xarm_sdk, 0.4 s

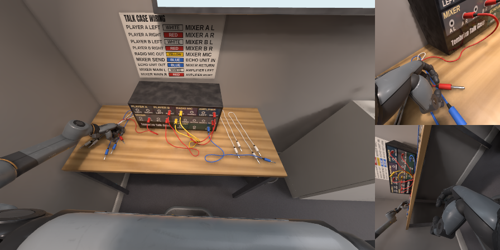R 86 -146 736, 21 96 20, 87 -9 -49, 13, tips 17 26 108, 26 67 109, 6 44 75, -13 41 67. L 517 424 800, -9 -26 -96, -96 27 2, 7, tips 18 -30 106, 25 -63 109, 6 -44 75, -13 -40 67. Base. Head 2 52. Camera 123 2 1440, 62 2 -79, 3 -100 0
right.set_servo_cartesian([86.0, -146.4, 736.3, -68.0, -58.4, -31.4])
right.set_gripper_position(113)
right.move_thumb(17.4, 26.0, 107.9)
right.move_index(25.8, 66.6, 108.8)
right.move_middle(5.6, 43.8, 74.8)
right.move_ring(-13.1, 40.7, 67.1)
left.set_servo_cartesian([517.1, 424.4, 799.8, 178.7, -15.7, -105.0])
left.set_gripper_position(61)
left.move_thumb(18.1, -29.8, 106.3)
left.move_index(25.4, -62.8, 108.7)
left.move_middle(5.6, -43.7, 74.7)
left.move_ring(-13.1, -40.3, 66.6)
base.move(0.0, 0.0, 0.0)
head.move(1.9, 52.1)

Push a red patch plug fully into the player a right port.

right.set_servo_cartesian([86.9, -145.9, 736.4, -68.1, -58.4, -31.3])
right.move_thumb(17.7, 25.3, 108.4)
right.move_index(25.4, 66.5, 108.7)
right.move_middle(5.6, 43.8, 74.9)
right.move_ring(-13.3, 40.7, 66.5)
left.set_servo_cartesian([517.4, 424.6, 800.4, 178.6, -15.7, -105.0])
left.set_gripper_position(63)
left.move_thumb(17.5, -29.5, 107.4)
left.move_index(25.6, -62.6, 108.0)
left.move_middle(5.6, -43.8, 74.9)
left.move_ring(-13.1, -40.3, 66.0)
head.move(1.8, 52.1)
